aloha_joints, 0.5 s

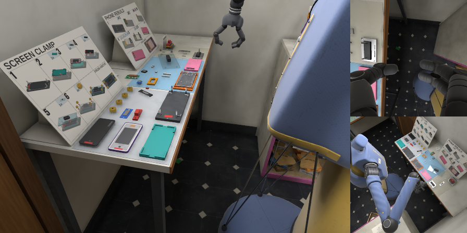R joints 140 74 -134 134 -83 4 -55, 533 -471 944, 12 -6 -99, -93 -37 -9, 47, tips 0 -36 158, 15 34 160, -15 34 160. Torso joints 608. Base. Camera 107 823 1366, 42 -71 -56, -86 -51 0
[2.436, 1.284, -2.344, 2.347, -1.454, 0.063, -0.957, 0.31, 0.000, -0.036, 0.158, 0.015, 0.034, 0.160, -0.015, 0.034, 0.160, 0.608, 0.000, 0.000, 0.000]

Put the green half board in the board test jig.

[2.254, 1.325, -2.461, 2.433, -1.302, -0.343, -1.121, 0.31, 0.000, -0.036, 0.158, 0.015, 0.034, 0.160, -0.015, 0.034, 0.160, 0.608, 0.000, 0.000, 0.000]
